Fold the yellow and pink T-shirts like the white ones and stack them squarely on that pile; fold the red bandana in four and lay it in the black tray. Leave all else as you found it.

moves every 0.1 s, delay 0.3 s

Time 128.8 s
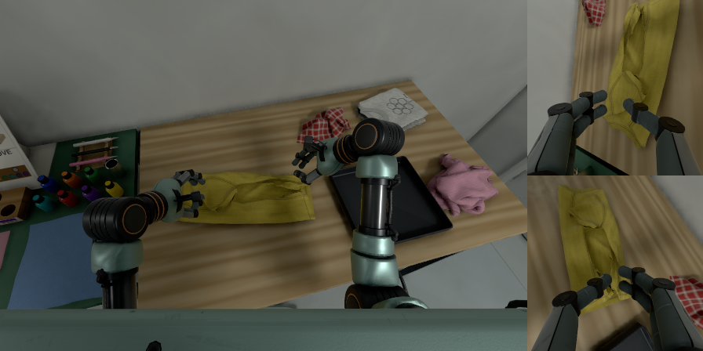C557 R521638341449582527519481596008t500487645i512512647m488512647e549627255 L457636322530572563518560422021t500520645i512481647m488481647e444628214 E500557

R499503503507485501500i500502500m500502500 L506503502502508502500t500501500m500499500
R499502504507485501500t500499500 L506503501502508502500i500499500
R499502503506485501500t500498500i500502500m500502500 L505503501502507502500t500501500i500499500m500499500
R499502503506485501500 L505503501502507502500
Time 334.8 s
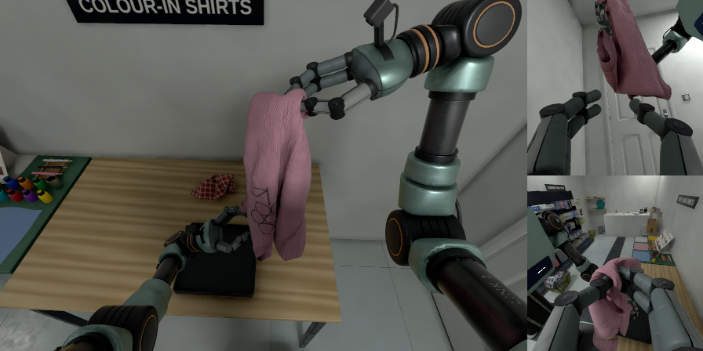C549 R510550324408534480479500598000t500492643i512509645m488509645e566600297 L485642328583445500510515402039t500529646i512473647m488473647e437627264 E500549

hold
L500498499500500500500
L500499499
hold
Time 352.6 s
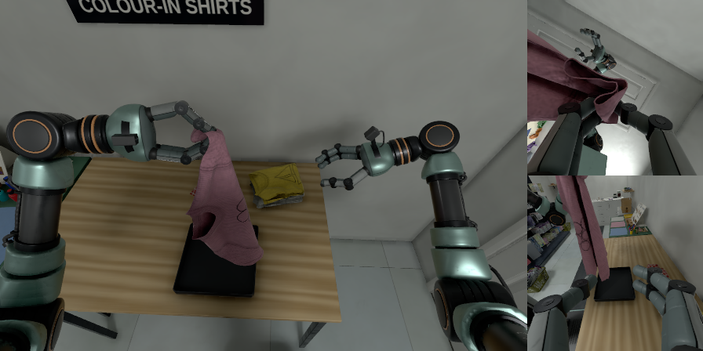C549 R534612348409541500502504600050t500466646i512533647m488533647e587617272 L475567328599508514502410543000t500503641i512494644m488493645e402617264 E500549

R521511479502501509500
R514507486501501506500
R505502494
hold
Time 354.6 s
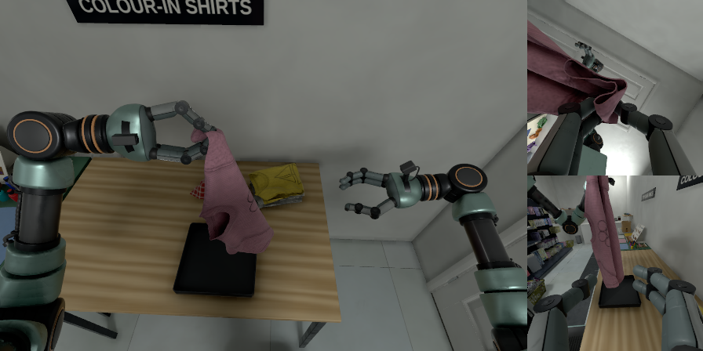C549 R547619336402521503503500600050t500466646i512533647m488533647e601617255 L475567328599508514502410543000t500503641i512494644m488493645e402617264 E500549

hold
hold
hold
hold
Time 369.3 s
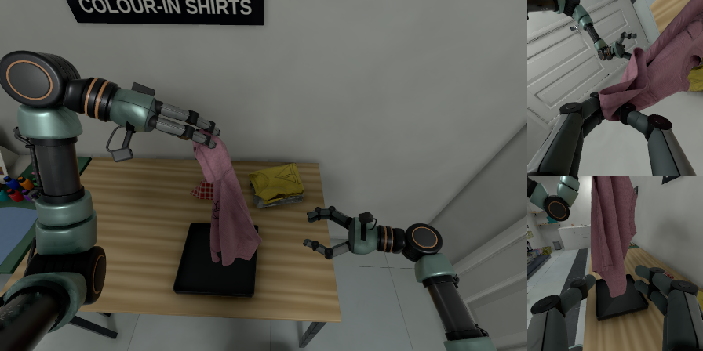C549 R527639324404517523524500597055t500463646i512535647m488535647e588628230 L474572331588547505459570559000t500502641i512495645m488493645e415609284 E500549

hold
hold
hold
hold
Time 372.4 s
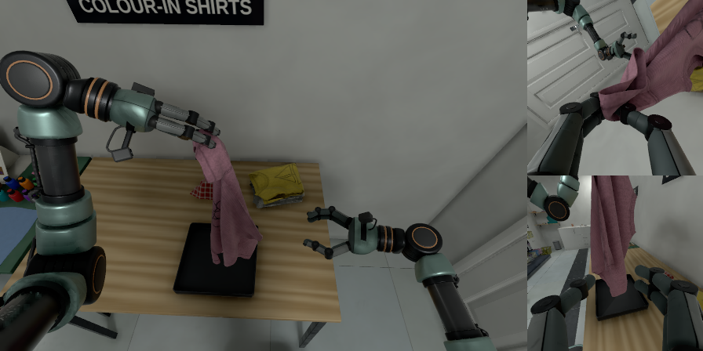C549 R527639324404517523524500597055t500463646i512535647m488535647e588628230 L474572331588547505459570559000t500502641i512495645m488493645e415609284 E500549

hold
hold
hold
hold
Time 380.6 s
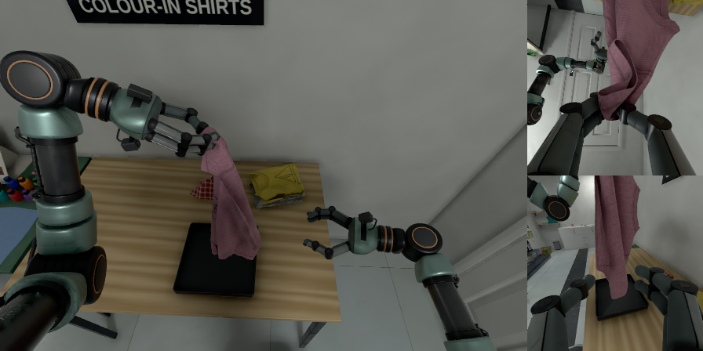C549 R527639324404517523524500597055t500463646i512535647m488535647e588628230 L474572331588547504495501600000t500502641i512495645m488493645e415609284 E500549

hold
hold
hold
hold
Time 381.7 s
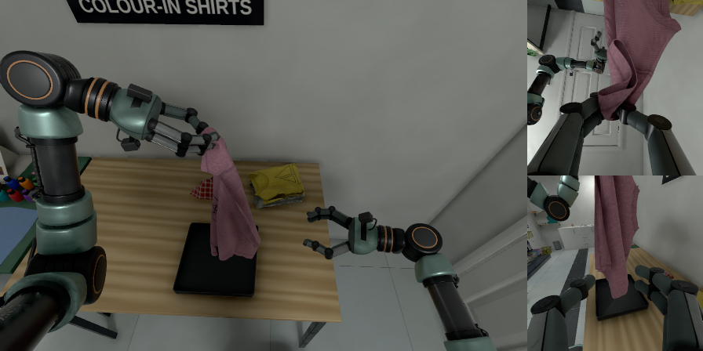C549 R527639324404517523524500597055t500463646i512535647m488535647e588628230 L474572331588547504495501600000t500502641i512495645m488493645e415609284 E500549

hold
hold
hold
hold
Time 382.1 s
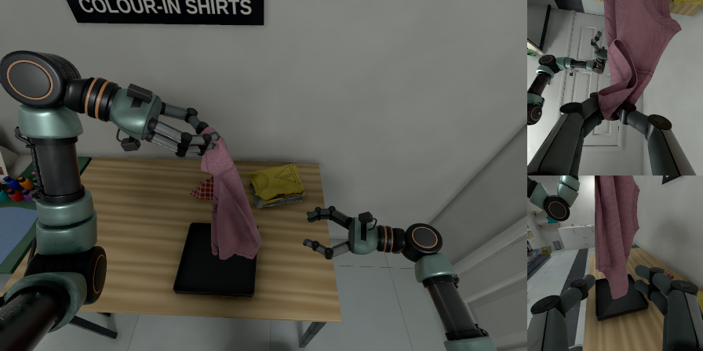C549 R527639324404517523524500597055t500463646i512535647m488535647e588628230 L474572331588547504495501600000t500502641i512495645m488493645e415609284 E500549

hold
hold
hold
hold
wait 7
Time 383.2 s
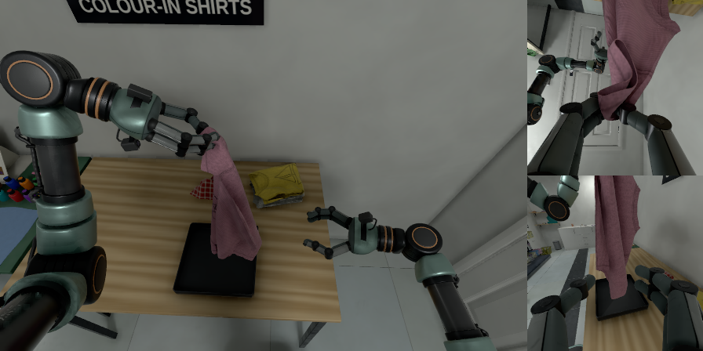C549 R527639324404517523524500597055t500463646i512535647m488535647e588628230 L474572331588547504495501600000t500502641i512495645m488493645e415609284 E500549

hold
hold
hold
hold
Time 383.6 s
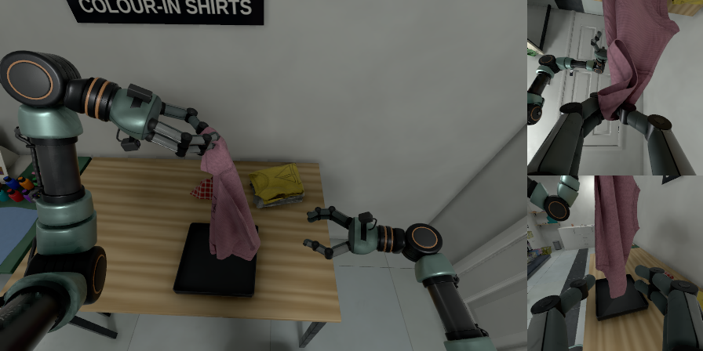C549 R527639324404517523524500597055t500463646i512535647m488535647e588628230 L474572331588547504495501600000t500502641i512495645m488493645e415609284 E500549

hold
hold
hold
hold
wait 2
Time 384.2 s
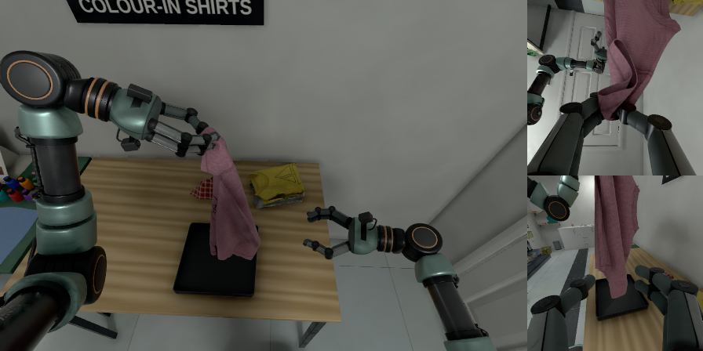C549 R527639324404517523524500597055t500463646i512535647m488535647e588628230 L474572331588547504495501600000t500502641i512495645m488493645e415609284 E500549

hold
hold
R499499504501499498500 L502499497505506499500
R499500509501499497500t500501500i500499500m500499500 L504499495510512497500
R498501511501498497500 L504499495511515495500
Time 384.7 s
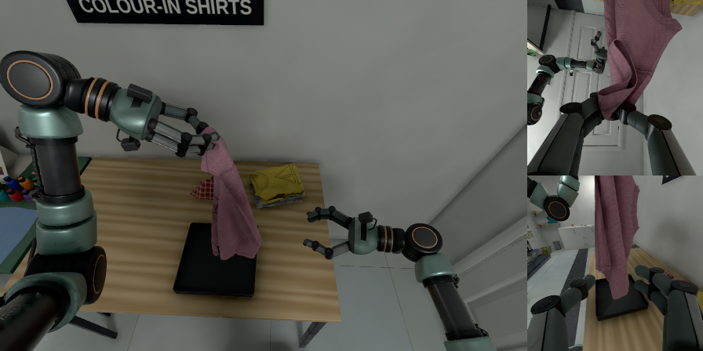C549 R527639324404517523524500597055t500463646i512535647m488535647e588628230 L474572331588547504495501600000t500502641i512495645m488493645e415609284 E500549

R497501510501497497500 L504500495510515495500
R497500510501497497500t500504500i500497500m500497500 L504500494510514495500
R496501510500497497500t500502500i500498500m500498500 L504499494511513495500
R495501510500496498500t500504499i500497499m500496499 L504499494510511495500
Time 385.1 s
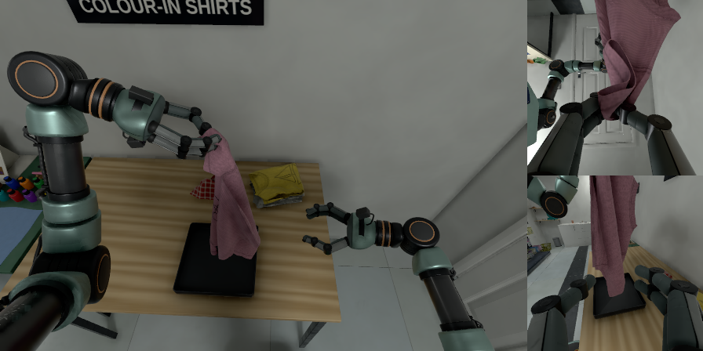C549 R527640327405520522523499597055t500464646i512535647m488535647e586629235 L475571330590544499506492599000t500502641i512495645m488493645e416610284 E500549

R495502510500496498500t500501500i500499500m500499500 L503499495509510495500
R495502510500495498500 L503500495508510495500
R494502509500494498500 L503500496507509495500
R493502509500494499500i500499500m500499500 L503500497506507496500
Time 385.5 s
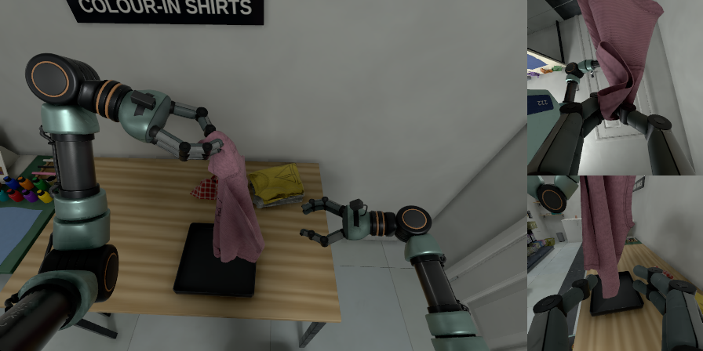C549 R525641331404523517517497599049t500467645i512533646m488533647e582629241 L477571327591538486525474593000t500502641i512495645m488493645e420610285 E500549

R493502509500494499500t500501500i500499500m500499500 L502499497505505497500
R493502509500493499500t500504499i500497499m500497499 L501499497503503498500
R493502508500492500500t500501500i500498500m500498500 L500499497502502498500
R492502508499492500500t500503500i500498500m500497500 L500499498501501499500
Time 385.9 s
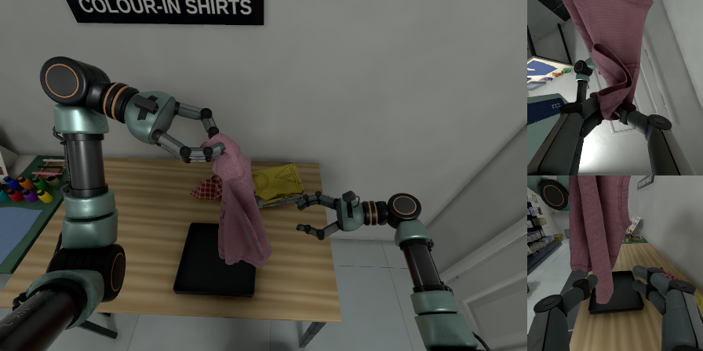C549 R523642336404525510509497600048t500467646i512532646m488532647e577629250 L478572326591534478534463586000t500502641i512495645m488493645e422611285 E500549

R491503508499492500500t500499500i500501500m500501500
R491503508500492501500t500500501i500499500m500499500
R490503508500491501500t500501500i500500501
R488503507499490501500t500501500i500499500
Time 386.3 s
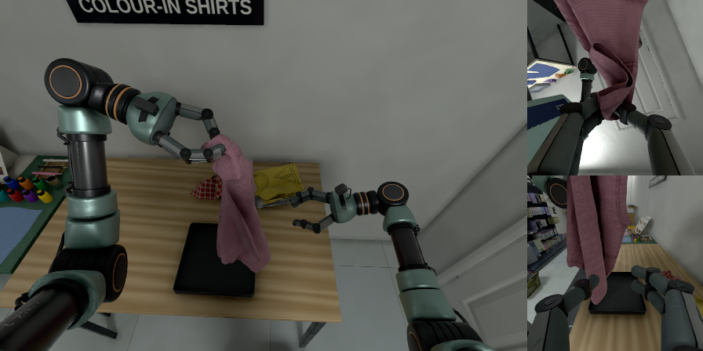C549 R520643339403525500500497600044t500469645i512530646m488530646e573627260 L479572325592533476536459584000t500502641i512495645m488493645e423611285 E500549

R486504507499490501500i500500501m500500501
R486504507499490501500i500498500m500499500
R485504507500490501500i500499500m500499500
R485504507500490501500t500501500i500498500
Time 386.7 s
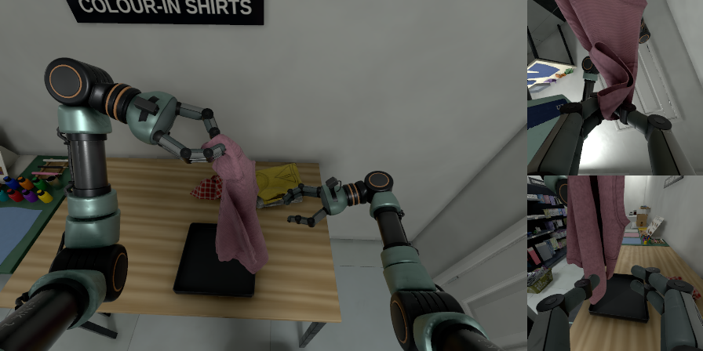C549 R515645343404524486485498599043t500470646i512530647m488529646e567623272 L479572325591533476536460584000t500502641i512495645m488493645e423611285 E500549

R486504506499491500500m500499500
R490501503500493500500 L500499498
hold
hold
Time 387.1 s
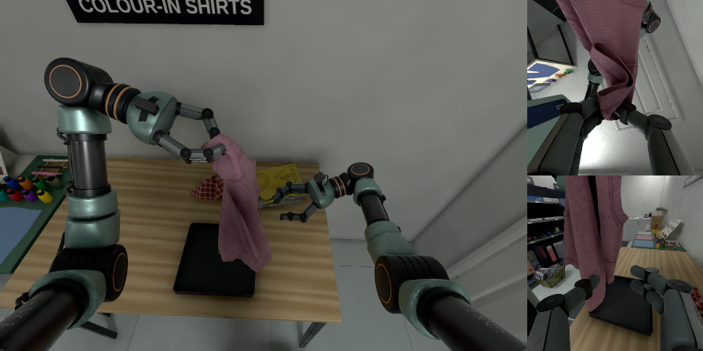C549 R509647346406521472471499596042t500470645i512529647m488529647e561613285 L479572325591533476536460584000t500502641i512495645m488493645e423611285 E500549

hold
hold
hold
hold
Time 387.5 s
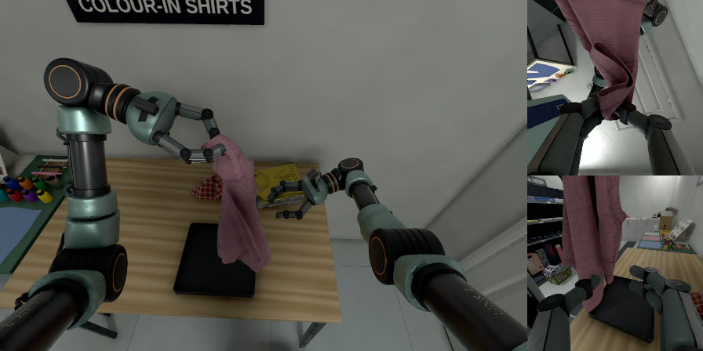C549 R507648347408521466465499594040t500471645i512528647m488528647e559607292 L479572325592533476536460584000t500502641i512495645m488493645e423611284 E500549

hold
hold
hold
hold
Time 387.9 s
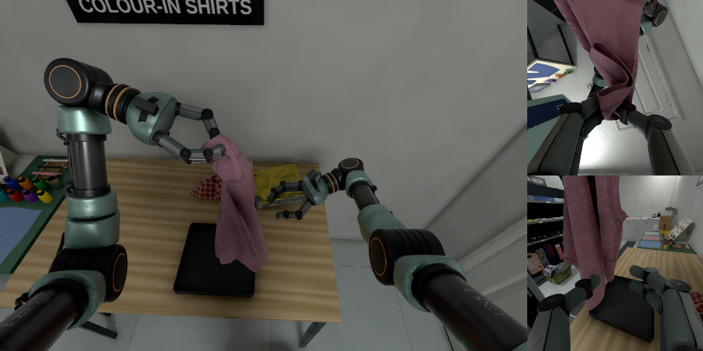C549 R507648347408521466465499594040t500471645i512528647m488528647e559607292 L479572325591533476536460584000t500502641i512495645m488493645e423611285 E500549

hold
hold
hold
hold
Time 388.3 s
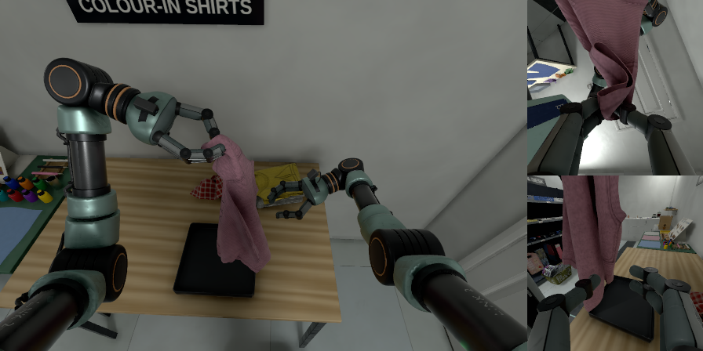C549 R507648347408521466465499594040t500471645i512528647m488528647e559607292 L479572325591533476536460584000t500502641i512495645m488493645e423611285 E500549

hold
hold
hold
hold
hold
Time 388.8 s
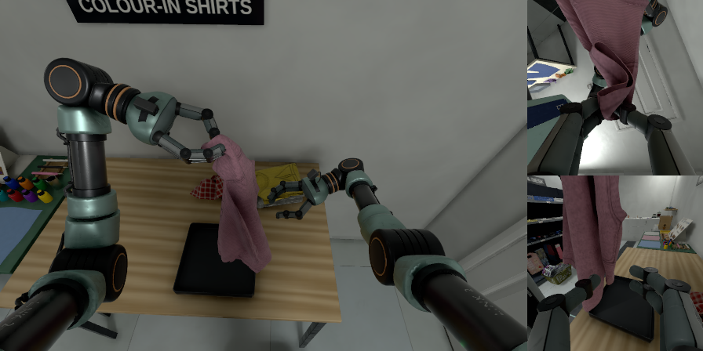C549 R507648347408521466465499594040t500471645i512528647m488528647e559607292 L479572325591533476536460584000t500502641i512495645m488493645e423611285 E500549

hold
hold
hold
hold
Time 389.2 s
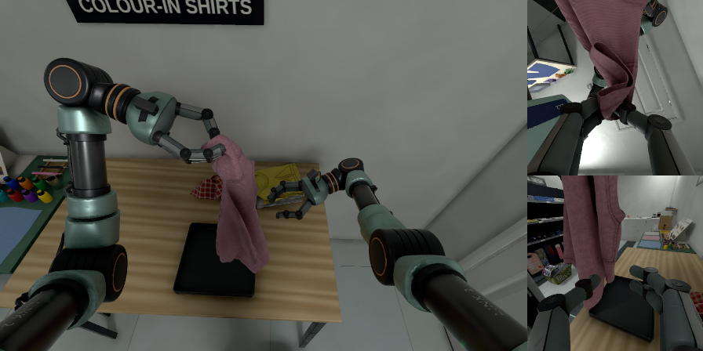C549 R507648347408521466465499594040t500471645i512528647m488528647e559607292 L479572325591533476536460584000t500502641i512495645m488493645e423611285 E500549

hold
R495498495499499500500
R489497493499497500500
R486497492500497500500
R487497493500497500500
R487498492500497500500
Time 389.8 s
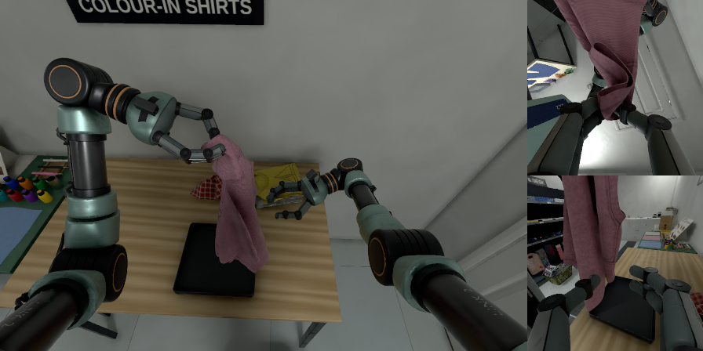C549 R506648347408521466465499594040t500471645i512528647m488528647e559607292 L479572325591533476536460584000t500502641i512495645m488493645e423611285 E500549

R488497493500497500500t500501500i500499500m500499500
R490498493
R490498493500498500500
R490499493500498500500
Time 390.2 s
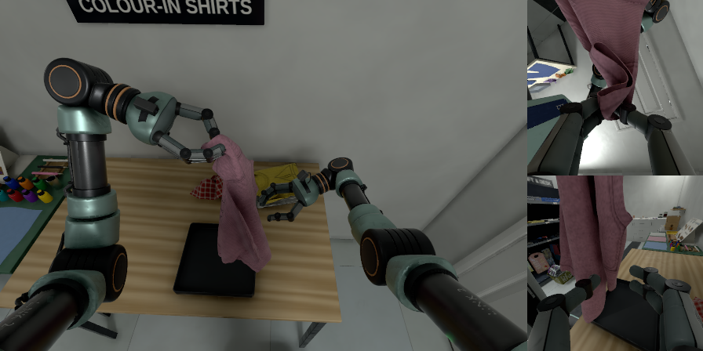C549 R500647344410521461460500592040t500471645i512528647m488528647e555607292 L479572325591533476536460584000t500502641i512495645m488493645e423611285 E500549

R490498493500498500500
R490498493
R490499493500499500500
R491500494
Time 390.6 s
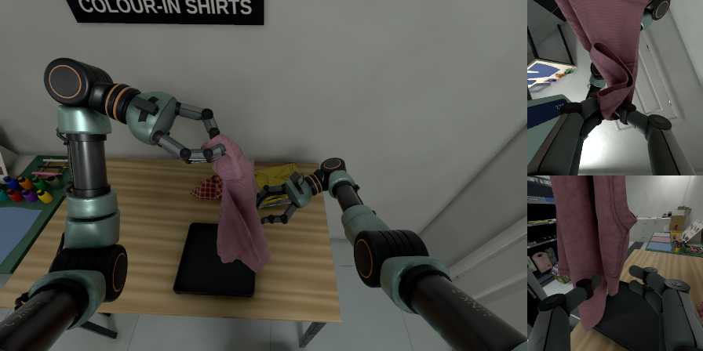C549 R496647342411521459458500591038t500472645i512527647m488527647e552607291 L479572325591533476536460584000t500502641i512495645m488493645e423611285 E500549

R492500494t500501500i500499500m500499500
R492500494
R491501494
R492501494
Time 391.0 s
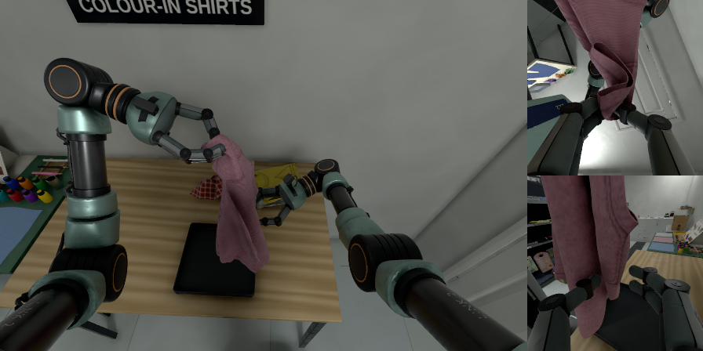C549 R491648340412521457456500590038t500472645i512527647m488527647e550608290 L479572325591533476536460584000t500502641i512495645m488493645e423611285 E500549

R493501494
R493502494500501500500
R493502495
R496501496
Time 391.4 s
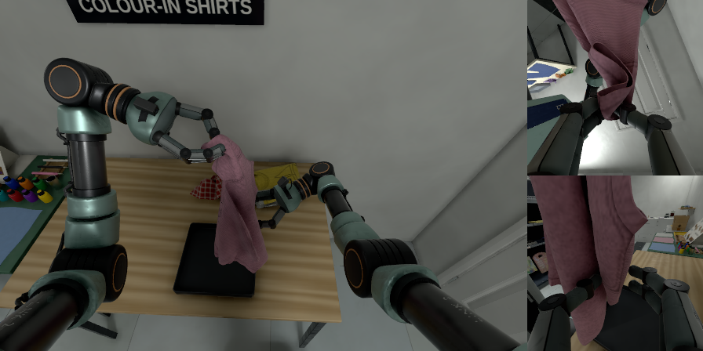C549 R488649338412521457456500590037t500473645i512526647m488527647e548610288 L479572325591533476536460584000t500502641i512495645m488493645e423611285 E500549

R499499497
hold
hold
hold
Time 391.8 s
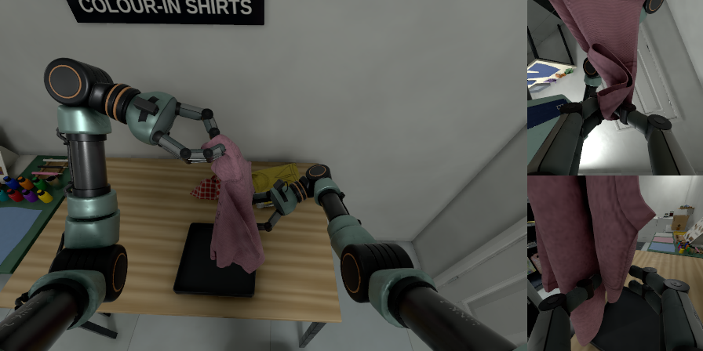C549 R485650337412521458457500590037t500473645i512526647m488527647e547611287 L479572325591533476536460584000t500502641i512495645m488493645e423611285 E500549

hold
hold
R501498498
hold
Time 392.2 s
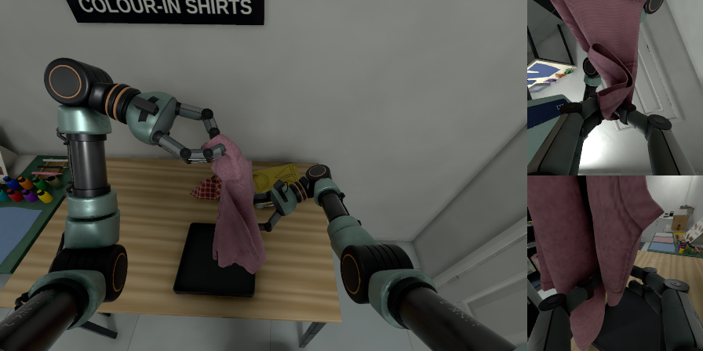C549 R485650337412521458457500590037t500473645i512526647m488527647e547611286 L479572325591533476536460584000t500502641i512495645m488493645e423611285 E500549

hold
hold
hold
hold
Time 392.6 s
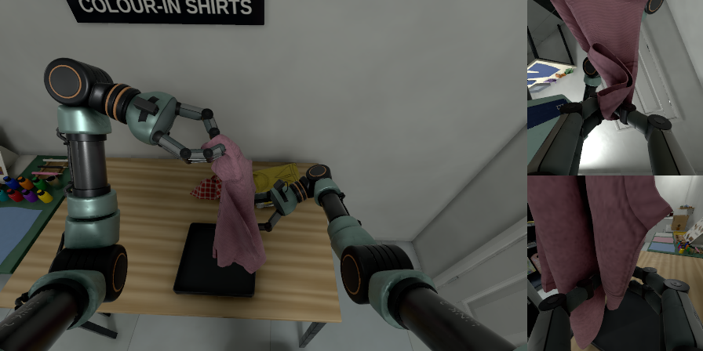C549 R485650337412521458457500590037t500473645i512526647m488527647e547611286 L479572325591533476536460584000t500502641i512495645m488493645e423611285 E500549

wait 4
Rt500502500i500497500m500497500
Rt500504499i500497499m500497499
Rt500502500i500498500m500498500
Rt500505499i500496499m500496499
Rt500501500i500499500m500499500
Rt500503500i500497500m500498500
Rt500510497i500492498m500493498
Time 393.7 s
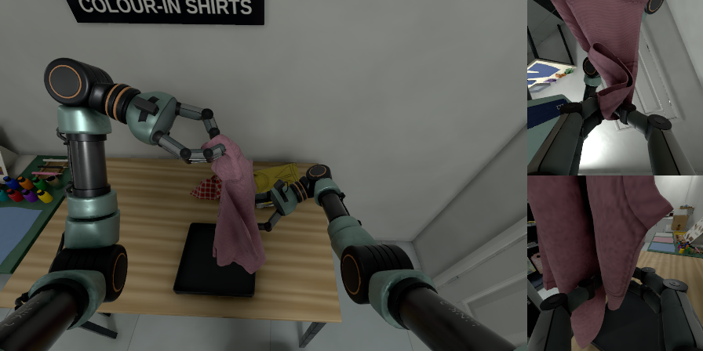C549 R485650337412521458457500590032t500475645i512524646m488524646e547611286 L479572325591533476536460584000t500502641i512495645m488493645e423611285 E500549

Rt500500501i500499500m500500501
Rt500506498i500495499m500495499
Rt500514495i500489497m500488497
Rt500522490i500482494m500482494
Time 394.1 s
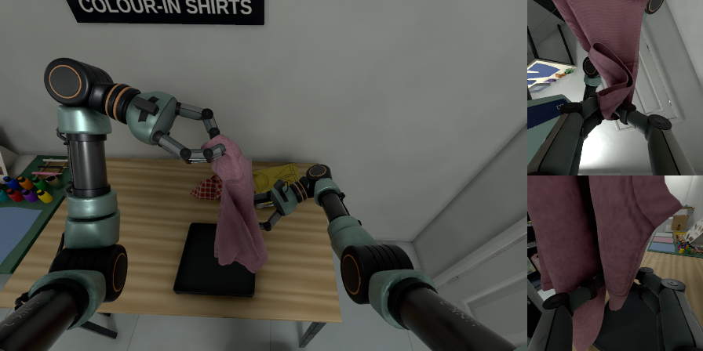C549 R485650337412521458457500590023t500480644i512520646m488521646e547611286 L479572325591533476536460584000t500502641i512495645m488493645e423611285 E500549

Rt500519491i500484494m500483494
Rt500511495i500489496m500489496
Rt500509497i500490497m500491497
Rt500510496i500489496m500490496
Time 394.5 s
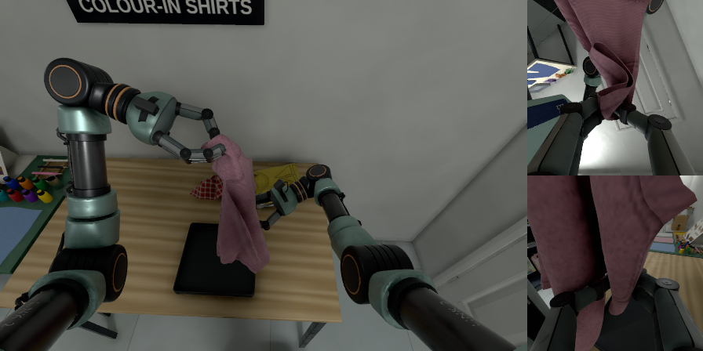C549 R485650337412521458457500590000t500494640i512509643m488510643e547611286 L479572325591533476536460584000t500502641i512495645m488493645e423611285 E500549

Rt500513494i500487495m500488495
Rt500514493i500486494m500487494
Ri500485493m500486494
Rt500515492
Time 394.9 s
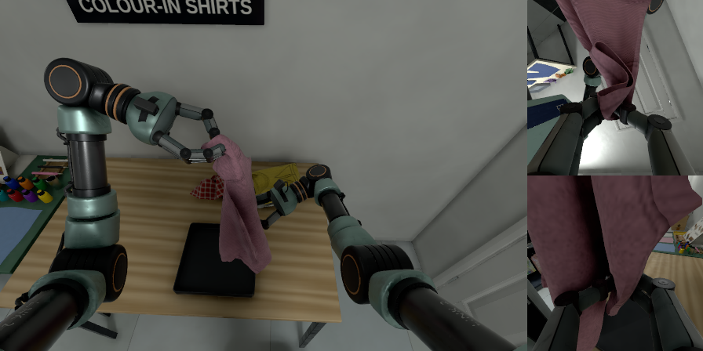C549 R485650337412521458457500590000t500496640i512508644m488508643e547611286 L479572325591533476536460584000t500502641i512495645m488493645e423611285 E500549

Ri500484493
Rm500486494
Rm500485493
Rt500516491i500483492
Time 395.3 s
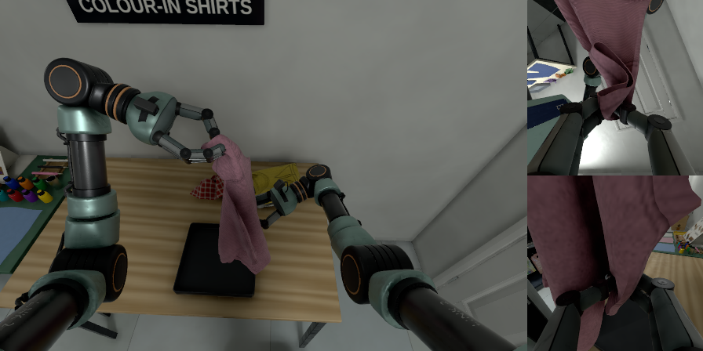C549 R485650337412521458457500590000t500497640i512508644m488507644e547611286 L479572325591533476536460584000t500502641i512495645m488493645e423611285 E500549

hold
Rm500485493
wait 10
R509494498500503499500 L499500499499499501500
R518489497500505498500 L498500499498498502500
R523486496500506497500 L497500498497497503500
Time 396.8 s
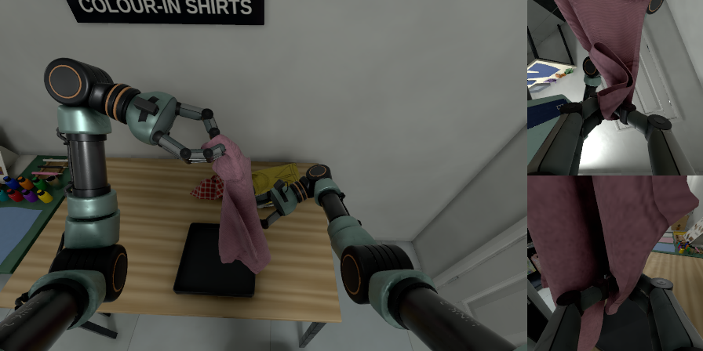C549 R485650337412521458457500590000t500497641i512508645m488507644e547611286 L479572325591533476536460584000t500502641i512495645m488493645e423611285 E500549

R522485496501506497500 L498500498497497503500
R522486496501506497500 L497502499498497503500
R521486497500505498500 L496502500498497503500
R520485498500505498500 L496502500497497503500
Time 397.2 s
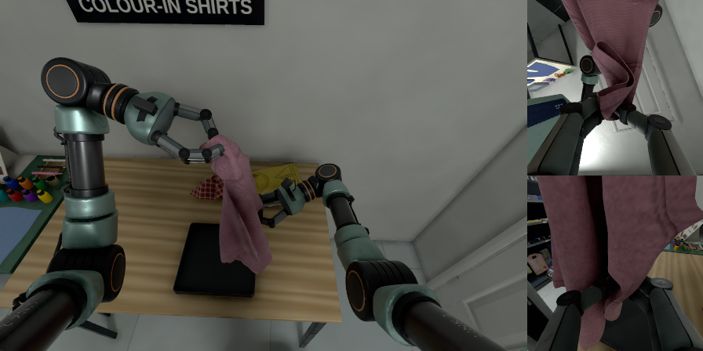C549 R490647337410523462461501592000t500497641i512508645m488507644e550617280 L478572325591534477535462585000t500502641i512495645m488493645e422611284 E500549

R519485497500505498500 L497502500497497502500
R519485497501505498500 L497502499497497502500
R518485496501505498500 L497502498498497503500
R517484496501505497500 L496502499498497503500
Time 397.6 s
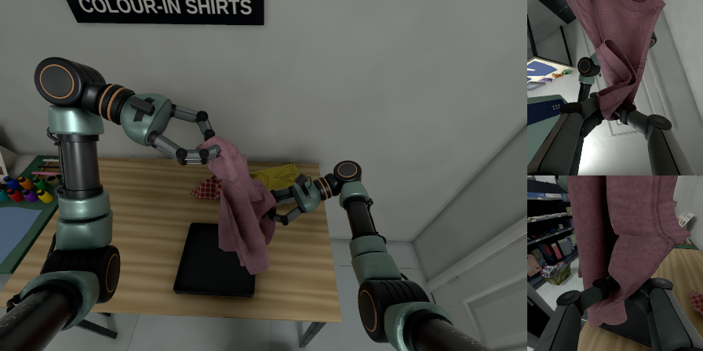C549 R500641337408528471470502595000t500497641i512508645m488507644e555622274 L476573326591537480533468589000t500502641i512495645m488493645e420610284 E500549

R517483497500505497500 L496502499497497503500
R516484498500504498500 L496502499497497503500
R515483497500504498500 L496503500498496503500
R514483497501504497500 L497503500498496502500
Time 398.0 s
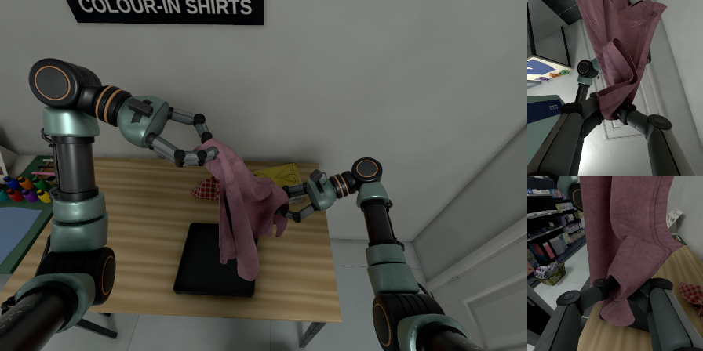C549 R507635336408532478478502597000t500497641i512508645m488507644e561625269 L474575326590540483530472591000t500502641i512495645m488493645e418611283 E500549

R514483497501504497500 L497503499497497502500
R514482497501504498500 L496503498497497503500
R513482496500503498500 L496503499497497503500
R512481496500503497500 L496504499498497503500t500483489
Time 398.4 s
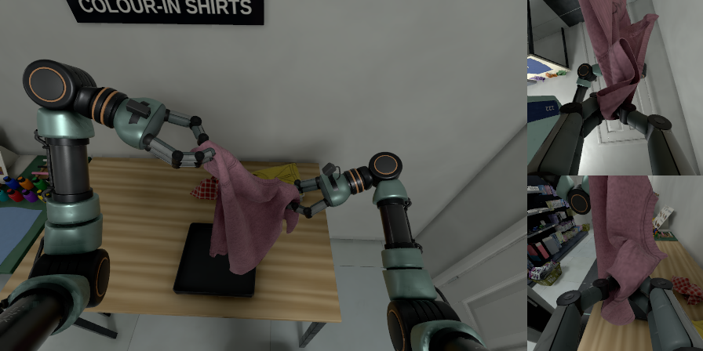C549 R513628335408536484484502599000t500497641i512508645m488507644e567625266 L473576327589543486526477594000t500502641i512495645m488494645e416611282 E500549

R512481496501503497500 L496504499498497503500
R512481496501503497500 L495504499497497503500
R512481495500503497500 L495504499497497502500
R512480495500503497500 L496504499498497502500
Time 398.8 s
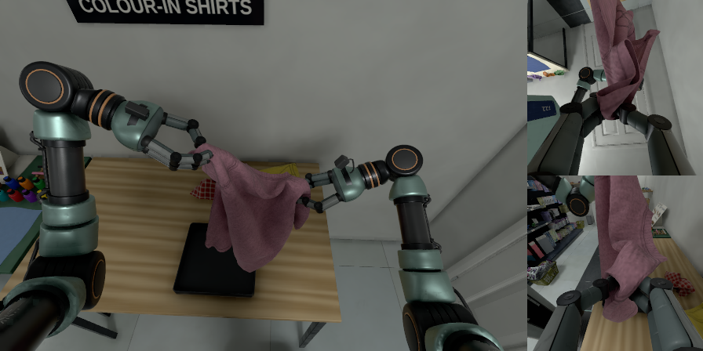C549 R519621335409539489489502599000t500497641i512507645m488507644e573625266 L471578327588545488523482596000t500502641i512495645m488494645e414611282 E500549

R511479494501502497500 L496504499498496503500
R510479494501502497500 L496505499497496503500
R510479494500502497500 L496505499497497502500
R510478494500502496500 L495506499497497502500
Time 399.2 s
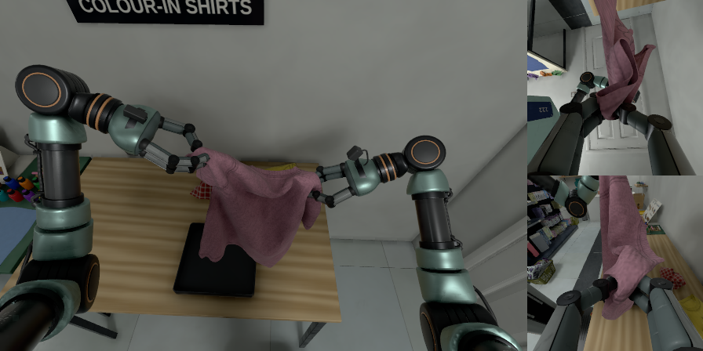C549 R524613333410544494494501600000t500497641i512507645m488506644e580623265 L469580327587548490519486597000t500502641i512495645m488494645e412611280 E500549

R510478494500502496500 L495506499498497503500
R509477493500502496500m500485493 L495506499498497503500
R509477493501502496500 L495505499498496503500
R508477493501501496500 L495506499497496502500
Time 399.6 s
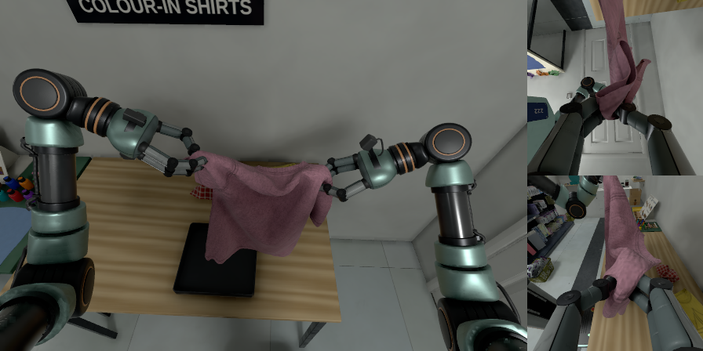C549 R528605332413549497497501600000t500497641i512507645m488506644e587620267 L467583328586551492514491599000t500502641i512494645m488494645e410612279 E500549

R507477493500501496500 L495506499497497502500
R506476493500502496500 L495506500498497502500
R506476492500502495500 L495506500498497503500
R506476492500501495500 L495507499498496503500
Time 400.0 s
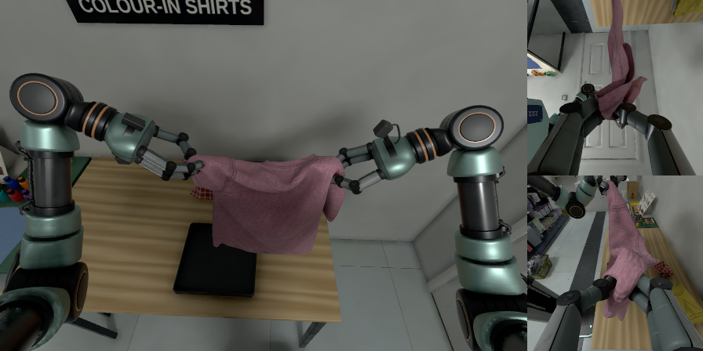C549 R532597330415553499499500600000t500497641i512507645m488506644e593615269 L465585328584554495510494599000t500502641i512494645m488494645e408612277 E500549

R505476492500501496500 L495507498498497502500
R504484495500501497500 L497504498499498501500
R501494497 Lm500517491
L500499499
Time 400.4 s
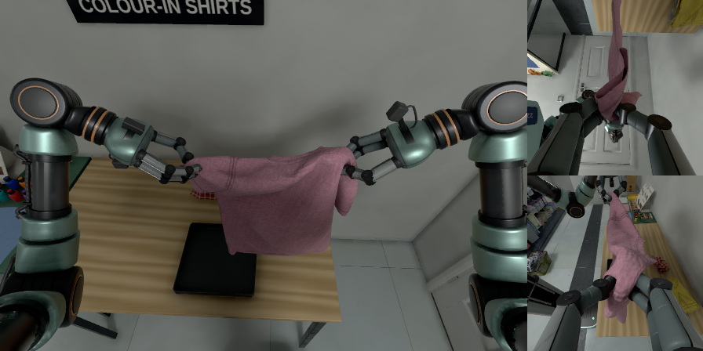C549 R535586327420559502502500600000t500497641i512507645m488506644e597610274 L463589328582557497505499600000t500502641i512494645m488494645e406612275 E500549

hold
hold
hold
hold
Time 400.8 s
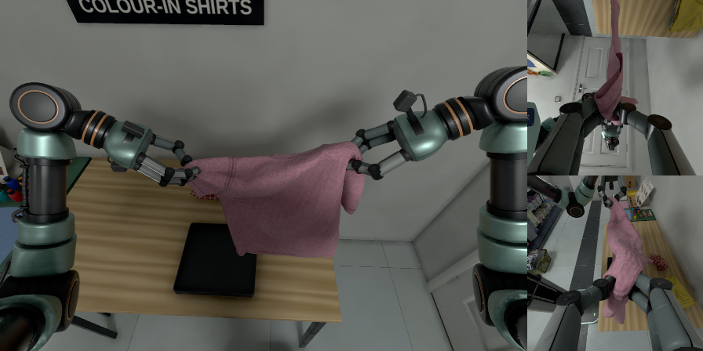C549 R536583326421562502503500600000t500497641i512507645m488506644e598608276 L463590328582557497503500600000t500502641i512494645m488494645e406613274 E500549

hold
R500499499
hold
hold
